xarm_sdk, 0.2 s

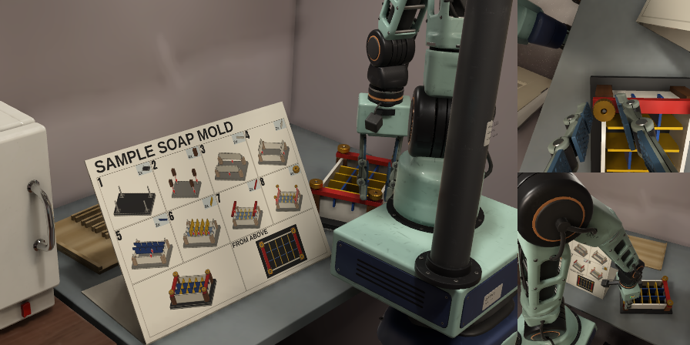R 256 -163 103, 0 0 -100, 78 62 0, 33. Base. Camera -543 996 796, 62 -65 -43, -71 -70 3
arm.set_servo_cartesian([255.9, -163.5, 103.4, -179.8, 0.0, 128.7])
arm.set_gripper_position(204)
base.move(0.0, 0.0, 0.0)

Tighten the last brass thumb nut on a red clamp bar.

arm.set_servo_cartesian([255.9, -163.5, 103.4, -179.8, 0.0, 138.7])
arm.set_gripper_position(130)
base.move(0.1, -0.1, 0.0)
